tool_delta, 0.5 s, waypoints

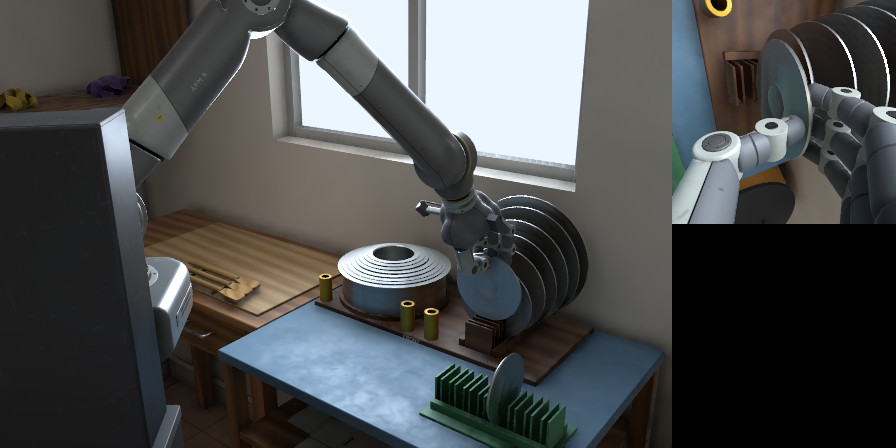R 264 525 1204, 34 86 38, 58 -51 64, 0, tips 0 7 166, 30 26 177, 0 27 177, -30 27 177. Base. Camera 721, -1 34 94, 100 4 0

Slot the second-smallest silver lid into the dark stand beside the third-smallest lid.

R500496507t500502500i500496499m500495498r500497499 B500500500
